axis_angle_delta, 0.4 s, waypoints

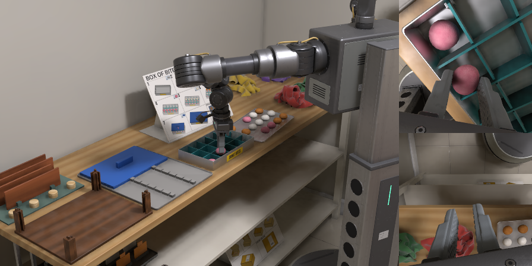R 381 -279 317, 1 0 -100, -62 78 0, 20. L 283 443 59, 0 0 -100, 94 -33 0, 32. Camera -1438 1388 991, 82 -41 -41, -45 -89 -1

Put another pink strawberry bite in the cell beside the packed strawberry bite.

right position: 0.0 0.0 0.0
left position: 0.0 0.0 -1.0; rotation: -0.37 -0.92 0.10 0.1; gripper: 3.1
